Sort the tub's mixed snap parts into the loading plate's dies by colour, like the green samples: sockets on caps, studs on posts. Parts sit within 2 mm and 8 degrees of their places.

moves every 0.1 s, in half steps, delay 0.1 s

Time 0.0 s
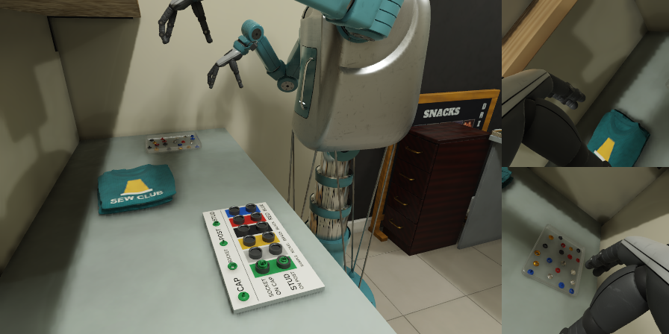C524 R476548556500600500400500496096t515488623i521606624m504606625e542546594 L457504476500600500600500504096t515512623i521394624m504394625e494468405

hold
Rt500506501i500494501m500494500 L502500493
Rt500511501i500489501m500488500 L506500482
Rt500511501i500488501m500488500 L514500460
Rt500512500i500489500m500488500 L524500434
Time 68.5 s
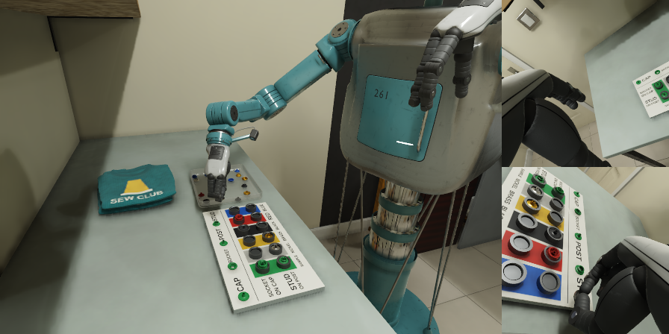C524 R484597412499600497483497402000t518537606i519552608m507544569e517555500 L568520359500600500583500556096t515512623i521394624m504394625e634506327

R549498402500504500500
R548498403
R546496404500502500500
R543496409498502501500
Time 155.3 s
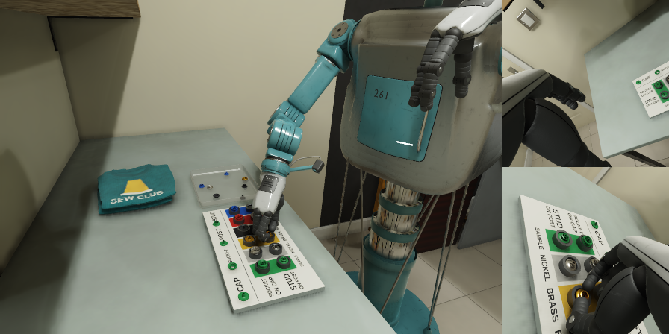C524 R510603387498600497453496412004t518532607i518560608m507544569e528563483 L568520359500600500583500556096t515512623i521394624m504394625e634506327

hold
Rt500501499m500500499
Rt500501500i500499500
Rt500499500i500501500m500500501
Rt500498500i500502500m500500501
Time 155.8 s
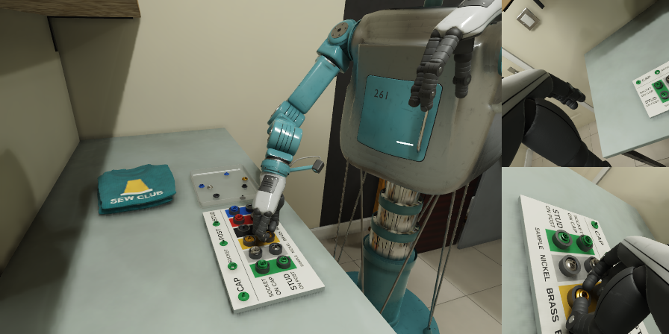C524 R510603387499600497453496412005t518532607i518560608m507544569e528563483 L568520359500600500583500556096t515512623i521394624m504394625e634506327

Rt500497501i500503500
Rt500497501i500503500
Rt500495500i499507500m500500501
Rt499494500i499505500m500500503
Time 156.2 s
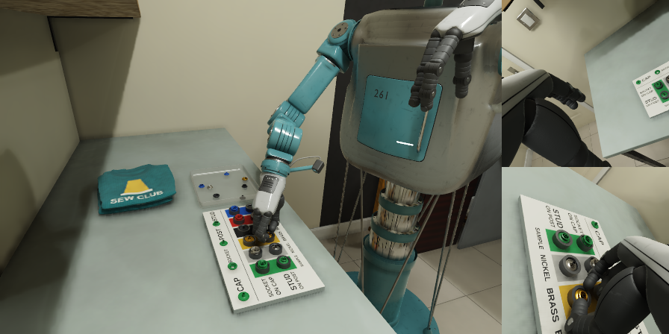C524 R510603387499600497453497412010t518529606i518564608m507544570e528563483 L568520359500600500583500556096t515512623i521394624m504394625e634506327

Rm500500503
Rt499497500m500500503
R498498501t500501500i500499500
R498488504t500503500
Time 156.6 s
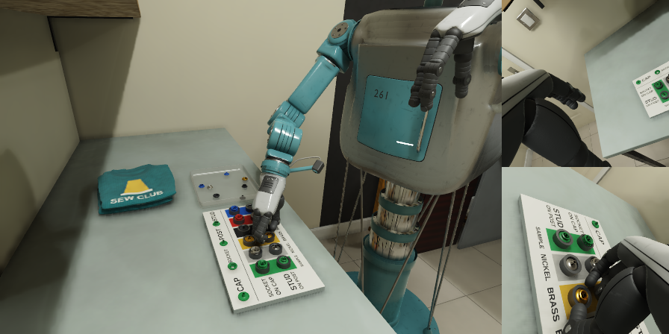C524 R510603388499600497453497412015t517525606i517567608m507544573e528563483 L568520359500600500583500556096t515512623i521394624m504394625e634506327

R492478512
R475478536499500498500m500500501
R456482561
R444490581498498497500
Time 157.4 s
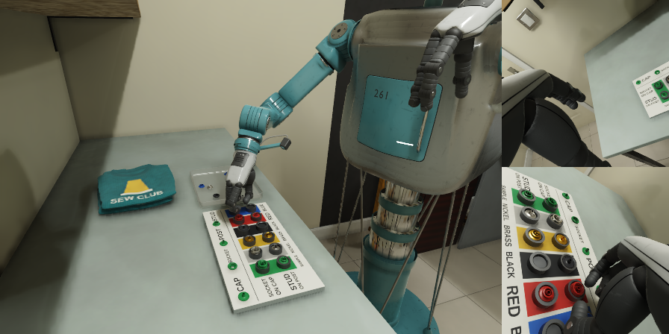C524 R492598414502600495454497411012t517528606i517566608m507544574e520559507 L568520359500600500583500556096t515512623i521394624m504394625e634506327

R434496591498500497500
R441496586496500495500
R447498578
R456504563499500496500
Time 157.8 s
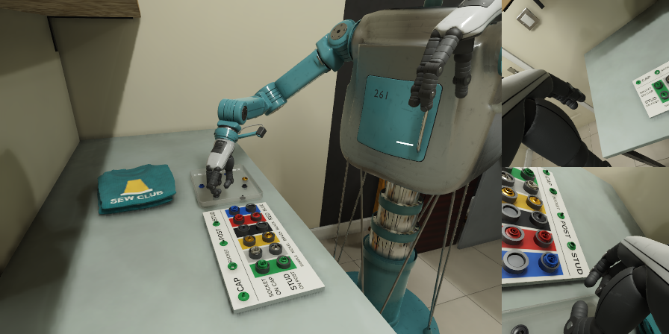C524 R479597432505600493454496411012t517528606i517566608m507544574e518553522 L568520359500600500583500556096t515512623i521394624m504394625e634506327

R465512549499500496500
R480516526
R493516511499500498500
R498512501499502498500
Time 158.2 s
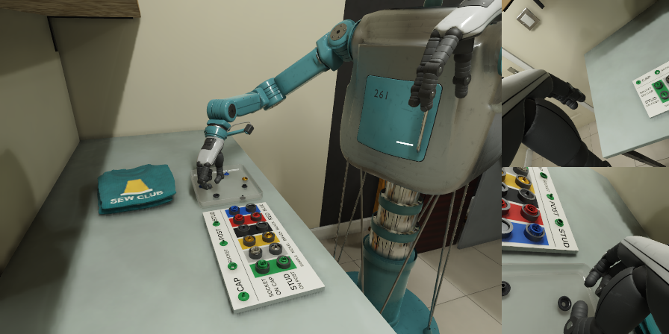C524 R474600438507599492454496411012t517528606i517566608m507544574e518551526 L568520359500600500583500556096t515512623i521394624m504394625e634506327

R500504500
hold
hold
R504508499
R507518497
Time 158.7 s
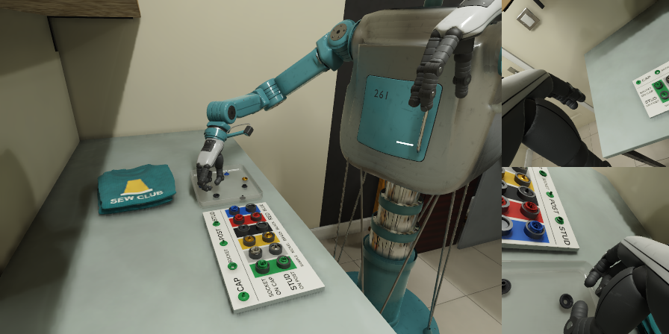C524 R474601439507599492453496412012t517528606i517566608m507544574e518552526 L568520359500600500583500556096t515512623i521394624m504394625e634506327

R509528495
R507532497
R504528499
R500516500
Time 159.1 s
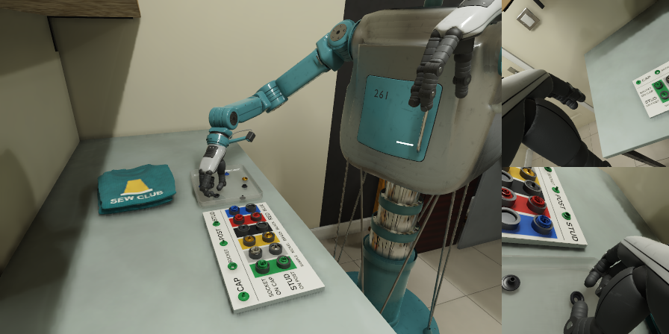C524 R476606438507599492453496412012t517528606i517566608m507544574e520554525 L568520359500600500583500556096t515512623i521394624m504394625e634506327

hold
R500502500
hold
R500502500t501500500
Rt501502500i501497500
Rt501504500i501495500
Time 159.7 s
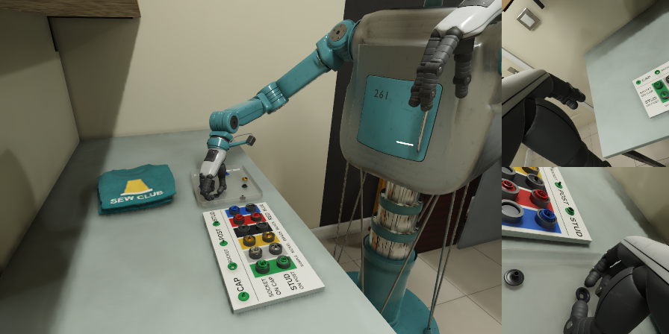C524 R476608438507599492453496412011t517528606i518565608m507544574e520554524 L568520359500600500583500556096t515512623i521394624m504394625e634506327

Rt500504500i500495499
Rt500504500i500495500
Ri500495500
Rt500501500i500499500
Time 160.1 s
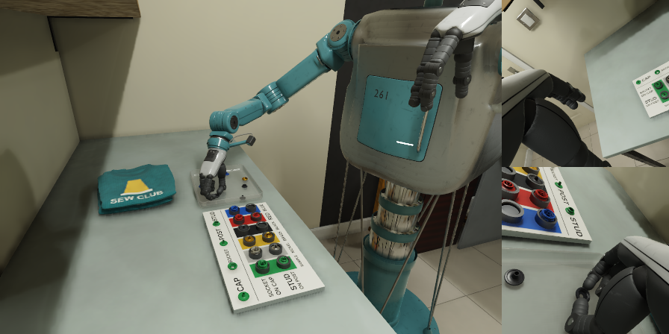C524 R476608438507599492453496412006t517531606i518560608m507544574e520554524 L568520359500600500583500556096t515512623i521394624m504394625e634506327

Rt500500499i500499498m500500499
Rm500500497
R500500500t500502499i500497499
R500488500m500500497
R502472496m500500497
R510458474500498500500
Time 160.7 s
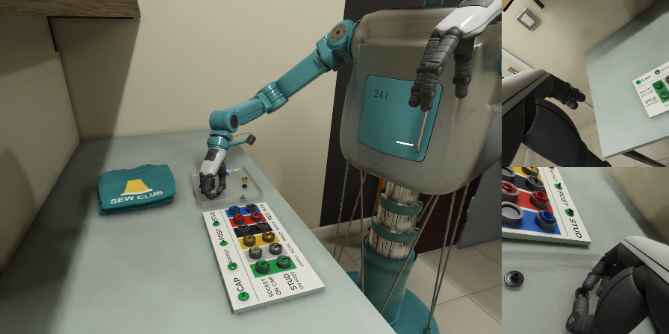C524 R476605438507599492453496412005t518532606i518559608m507544570e520554525 L568520359500600500583500556096t515512623i521394624m504394625e634506327

R523452446499496498500
R538466419500496497500
R545484403500496497500
R547496396499496498500
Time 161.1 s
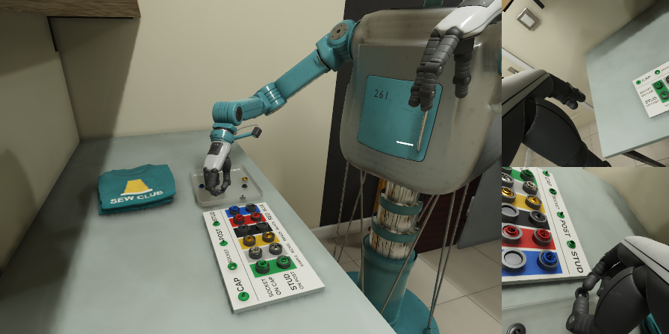C524 R483598422509599492455497411004t518532606i518560608m507544569e518555514 L568520359500600500583500556096t515512623i521394624m504394625e634506327

R547498396498496497500
R545496403498496497500
R541498411499496498500
R534504427499496498500
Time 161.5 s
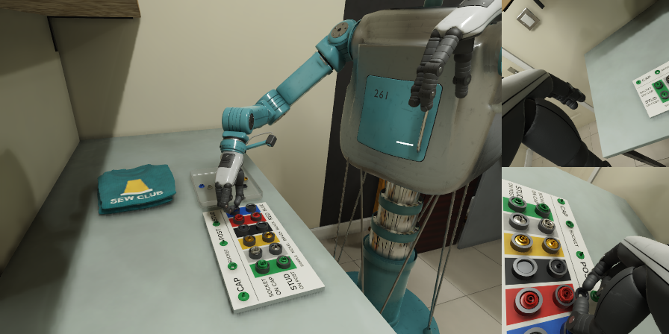C524 R493598402511599491458497409004t518532606i518560608m507544569e519558496 L568520359500600500583500556096t515512623i521394624m504394625e634506327

R526510446499494498500
R515514470499496498500
R506516488499496498500
hold
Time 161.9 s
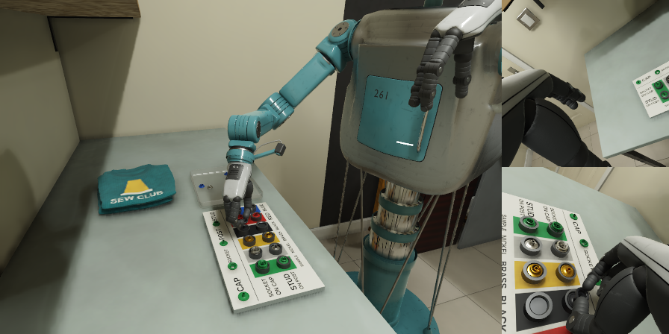C524 R496601394513599491461497408004t518532606i518560608m507544569e520558489 L568520359500600500583500556096t515512623i521394624m504394625e634506327

R498504501
hold
hold
R500504500
R497510500
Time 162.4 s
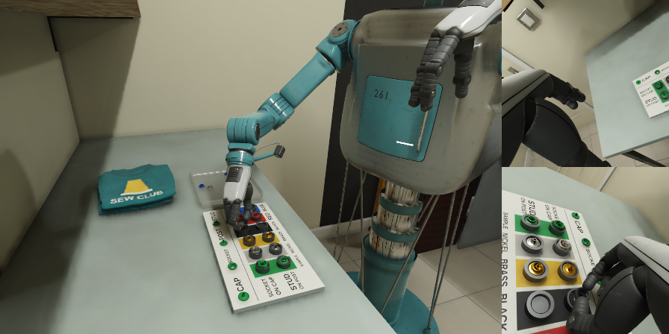C524 R496601394513599491461497408004t518532606i518560608m507544569e521558489 L568520359500600500583500556096t515512623i521394624m504394625e634506327

R500510500
R500508500
hold
hold
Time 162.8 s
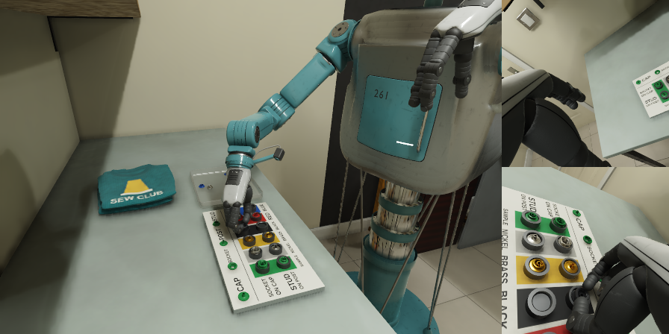C524 R496603394513599491461497408004t518532606i518560608m507544569e521559489 L568520359500600500583500556096t515512623i521394624m504394625e634506327

hold
Ri500498499
Rt501500500i500499500
Rt500499500i500501500
Rt500498500i500502500
Rt499497500i499503500
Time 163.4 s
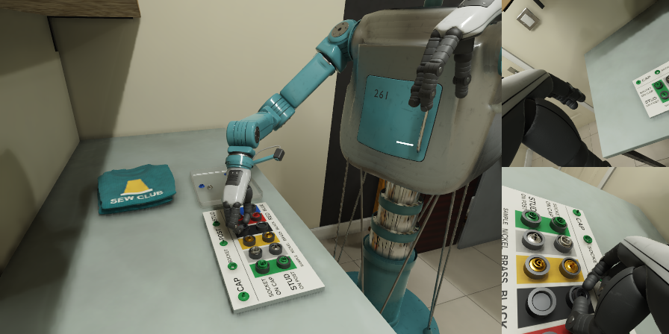C524 R496603394513599491461497408005t518532606i518560608m507544569e521559489 L568520359500600500583500556096t515512623i521394624m504394625e634506327

Rt499495501i499506500m500500502
Rt500498500m500500503
Rt500499500m500500504
hold
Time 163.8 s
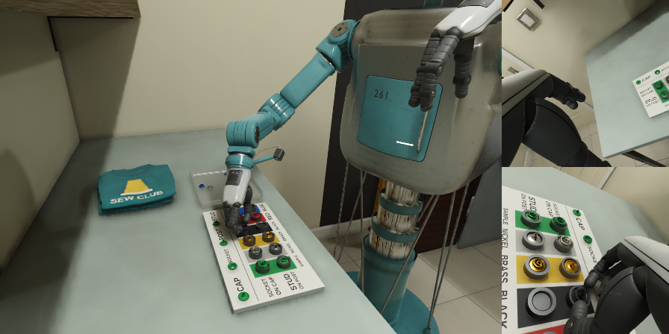C524 R496603394513599491461497408012t517528606i517566608m507544571e521559489 L568520359500600500583500556096t515512623i521394624m504394625e634506327

hold
R500494503m499500501
R498484507
R487478526m500500501
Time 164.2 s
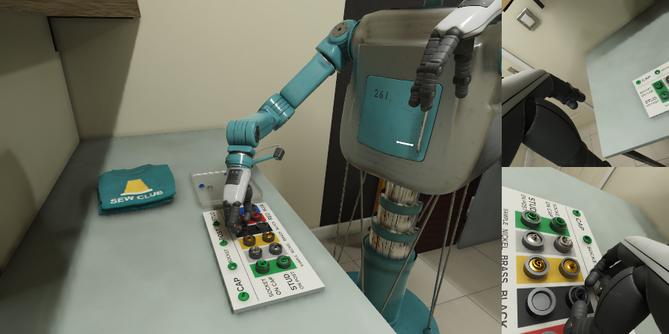C524 R496602395513599491461497408012t517528606i517566608m506543574e521558490 L568520359500600500583500556096t515512623i521394624m504394625e634506327

R472480555500500503500
R461488582501500504500e480488575
R453494599502500506500
R450496604502500506500
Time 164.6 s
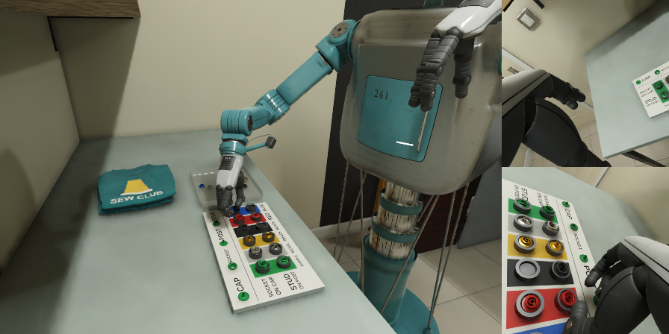C524 R488599410510599492461496408012t517528606i517567608m506543574e517556504 L568520359500600500583500556096t515512623i521394624m504394625e634507327

R450496604504500505500
R452496603504500505500
R452498603502500506500
R452498600502500506500
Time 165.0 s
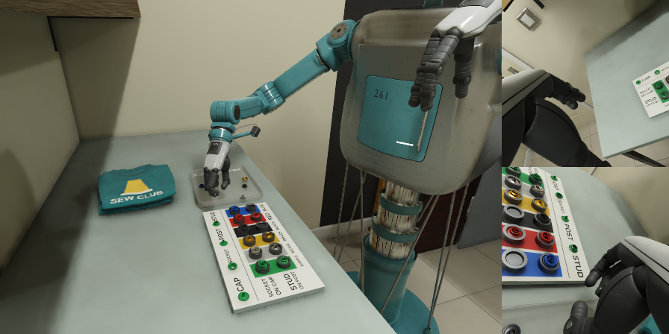C524 R478598432506600493461496408012t517528606i517567608m506543574e517552521 L568520359500600500583500556096t515512623i521394624m504394625e634507327

R454496593504500505500
R461500580504500505500
R469508563502500506500
R481514543502500506500
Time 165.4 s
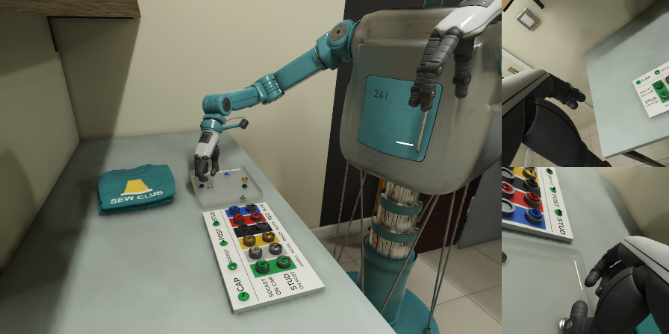C524 R469598449502600495462496408012t517528606i517567608m506543574e518547532 L568520359500600500583500556096t515512623i521394624m504394625e634507327

R491516520502500506500
R498514507502500503500
R500508500
hold
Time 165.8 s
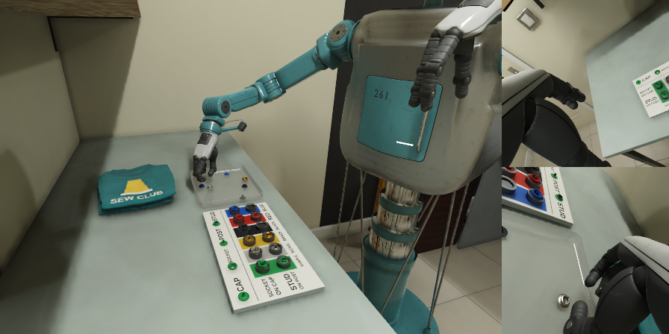C524 R468601452499600496462496408012t517528606i517567608m506543574e518547534 L568520359500600500583500556096t515512623i521394624m504394625e634506327

hold
hold
R504508499t500501500i500498499
R507518497t500502500i500497499m500500498
R510528497t500501500i500499500m499500500
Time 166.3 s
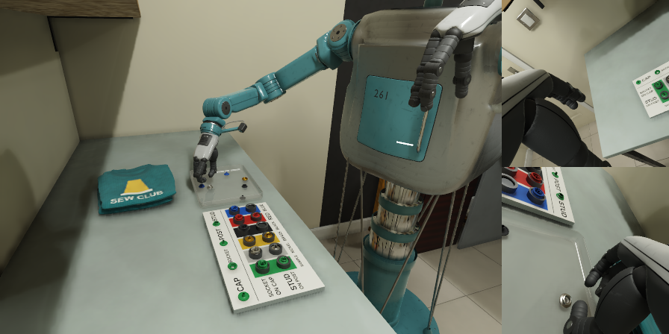C524 R469602452499600497462496408011t517528606i517565608m506543574e519548533 L568520359500600500583500556096t515512623i521394624m504394625e634506327

R507534497t500502499i500498499m500500498
R504528499t500501500i500500501m500500501
R500518500t500500501i500501500
Ri500501500
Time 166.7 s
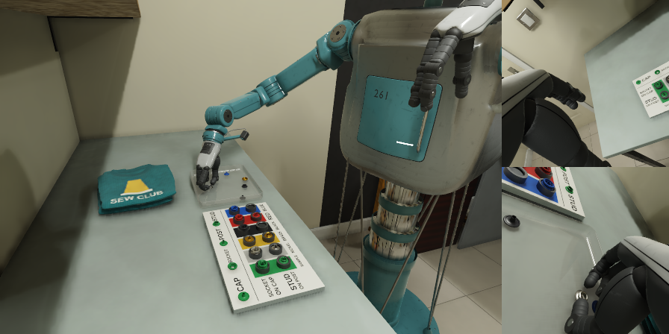C524 R470608451499600497462496408009t517530606i518565608m506543574e520550532 L568520359500600500583500556096t515512623i521394624m504394625e634506327

Rt500499500
R500504500501500502500
hold
hold
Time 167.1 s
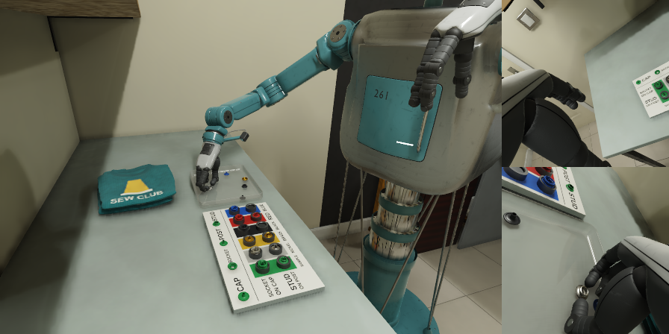C524 R470608451498600497462497408010t518530606i518565607m506543574e520550532 L568520359500600500583500556096t515512623i521394624m504394625e634506327

R502500499t500499501
R502500496
R501500494
R501502494
hold
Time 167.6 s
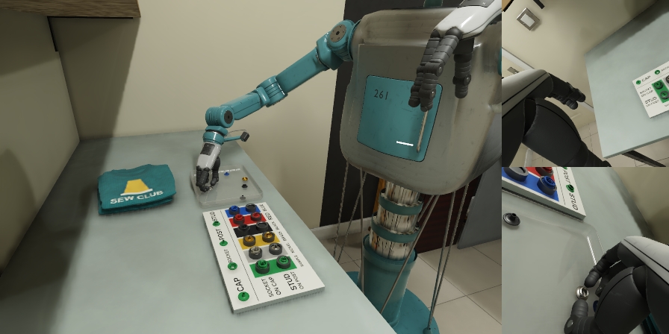C524 R470608451498600497462497408010t517529606i518565607m506543574e520550532 L568520359500600500583500556096t515512623i521394624m504394625e634506327

hold
Rt500503500i500498500
Rt500505500i500495500
hold
Ri501495500
Ri501495500
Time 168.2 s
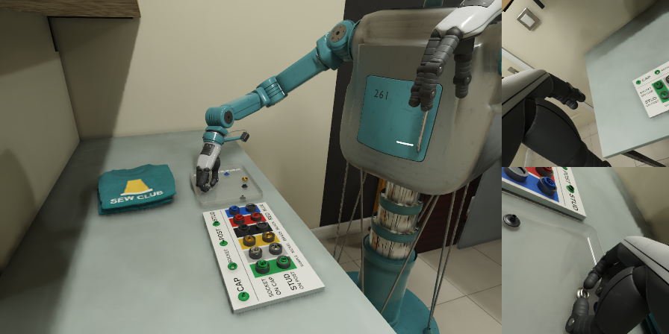C524 R470608451498600497462497408005t517532606i518561608m506543574e520550532 L568520359500600500583500556096t515512623i521394624m504394625e634506327

Rt501502500i501495500
Rt501499499i500499499
Rt501500499m500500498
R500502500t500502499i500498499m500500497
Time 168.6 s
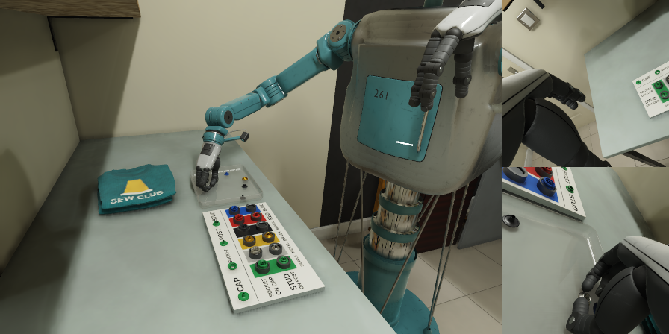C524 R470608450498600497462497408004t517532606i519558608m506543574e520550532 L568520359500600500583500556096t515512623i521394624m504394625e634507327

R500488500m500500497
R502474496m500500497
R513460474
R528456449
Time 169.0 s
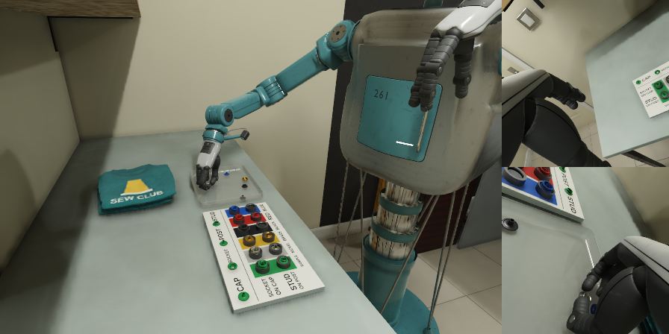C524 R470604450498600497462497408003t517533606i518559608m506544570e519549532 L568520359500600500583500556096t515512623i521394624m504394625e634506327

R544468424
R554484408
R559496401
R558498400
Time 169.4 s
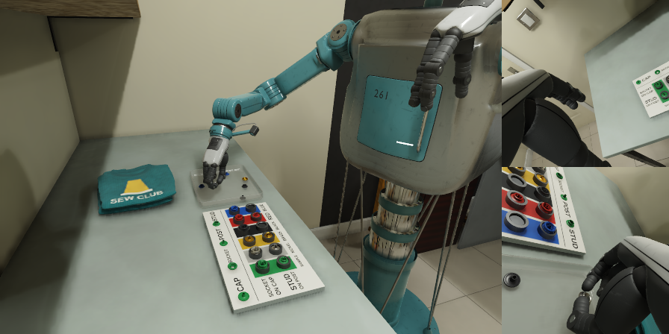C524 R480599433498600497462497408003t517533606i518559609m506543569e518554521 L568520359500600500583500556096t515512623i521394624m504394625e634506327

R559498401
R558498400
R559498401
R558496400
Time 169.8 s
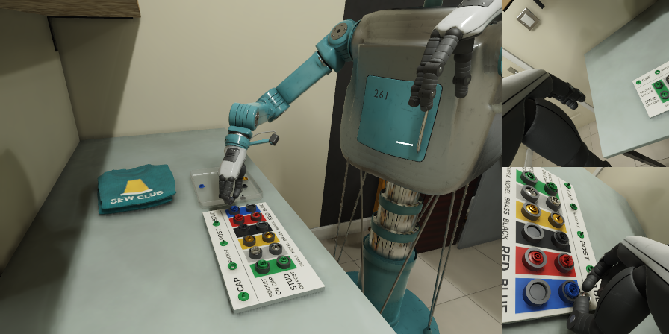C524 R492599412498600497462497408003t517533606i518559609m506543569e520559503 L568520359500600500583500556096t515512623i521394624m504394625e634506327

R559498401i501496498m500500499
R558498403
R554498408e519496415
R548500416
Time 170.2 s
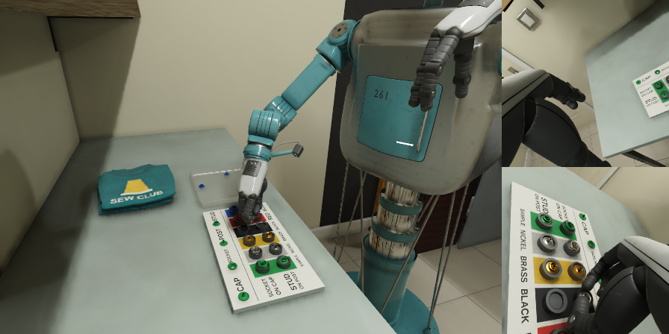C524 R504598391498600497462497408003t518533606i519559609m506544569e524560484 L568520359500600500583500556096t515512623i521394624m504394625e634506327

R540506432
R531512449
R518514471
R506514488
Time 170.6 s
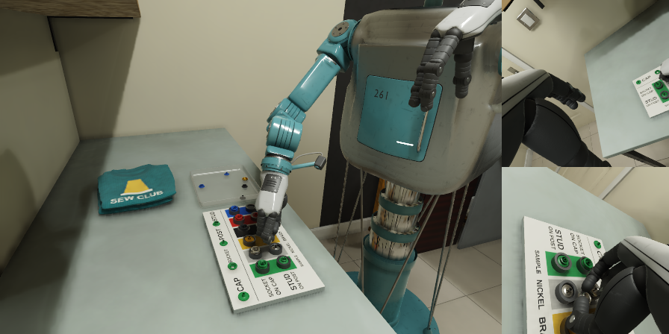C524 R512600378498600497462497408003t518533606i519559609m506543568e529560474 L568520359500600500583500556096t515512623i521394624m504394625e634506327

R502512499
hold
hold
hold
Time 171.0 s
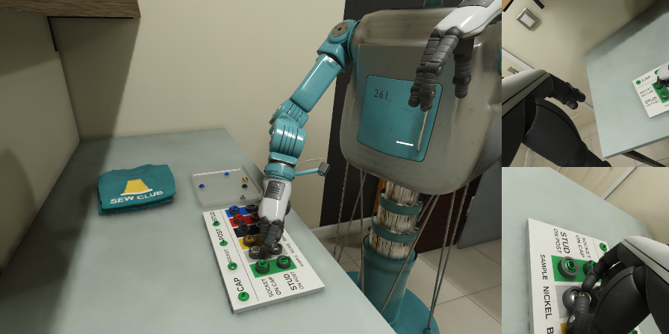C524 R513601378498600497462496408003t518533606i519559609m506543568e529560474 L568520359500600500583500556096t515512623i521394624m504394625e634506327

R499504498
R499508498
R500510500
R500508500
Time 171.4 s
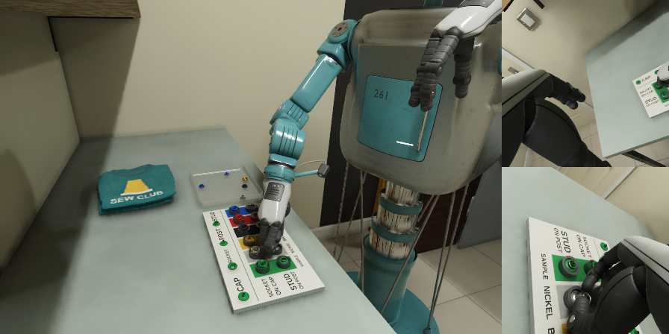C524 R512602377498600497462496408003t518533606i519559608m506543568e529560473 L568520359500600500583500556096t515512623i521394624m504394625e634506327

hold
hold
R501500502
R503494500
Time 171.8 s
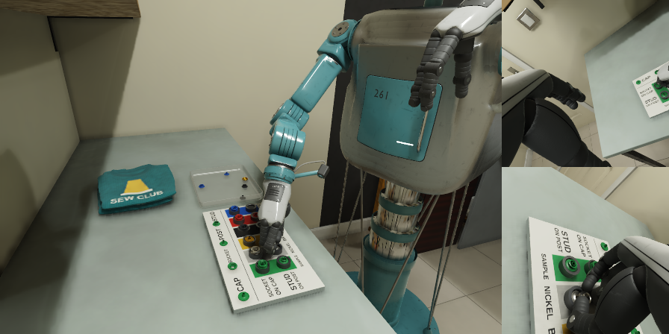C524 R513602377498600497462496408003t518533606i519559608m506543568e529560473 L568520359500600500583500556096t515512623i521394624m504394625e634506327

R506494498
R507494497t500502500
R506498498
R502500499t500504501i500497501m500500506
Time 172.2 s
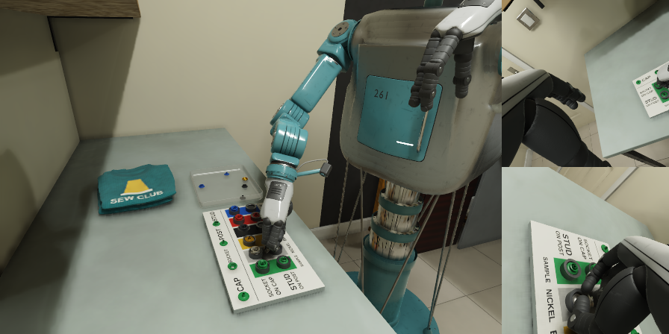C524 R514601377498600497462496408000t517535606i519555607m506543568e530560473 L568520359500600500583500556096t515512623i521394624m504394625e634506327

Rt500504500
Rt500504501i500496501
R500498500500496500500t500496500i499507500
R500496500500488500500t500490501i498513500
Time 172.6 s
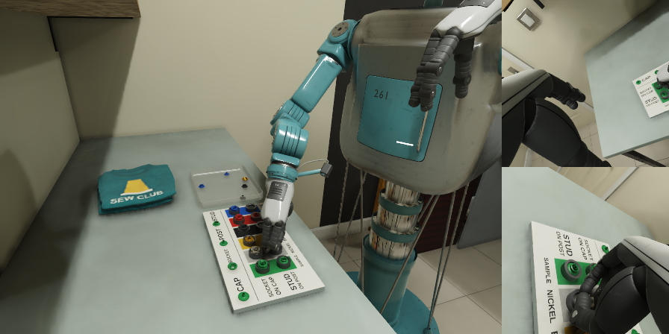C524 R514601377498600497462496407000t517538607i519554608m506543574e530560473 L568520359500600500583500556096t515512623i521394624m504394625e634506327

R497492500500478500500t500491500
R487490500500472500500
R479490499500468500500
R473492498500466500500
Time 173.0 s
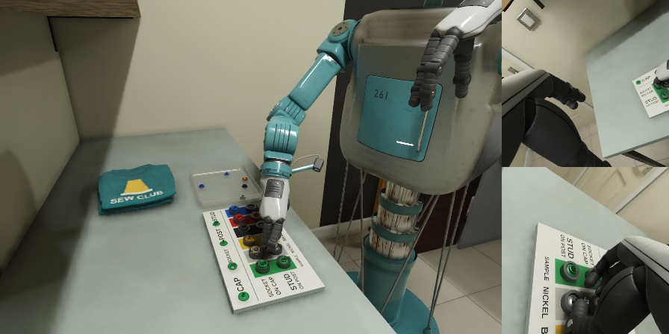C524 R512600377499600497481497402010t517529607i517565608m506543574e526557473 L568520359500600500583500556096t515512623i521394624m504394625e634506327

R475494497500466500500
R478496497499466498500
R482496497499468498500
R488496497500470500500
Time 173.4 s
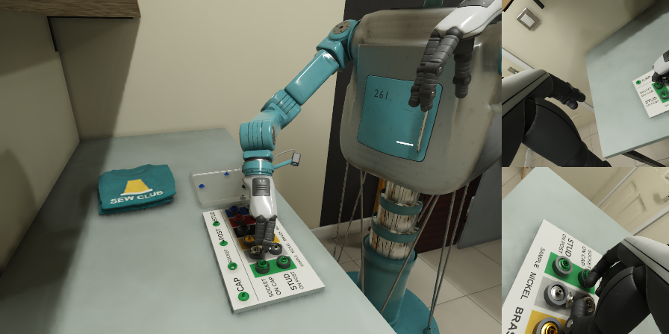C524 R507599376500600496505496400011t518529607i517565608m506543574e522551471 L568520359500600500583500556096t515512623i521394624m504394625e634506327

R494498499500476500500
R497500500500486500500
hold
hold
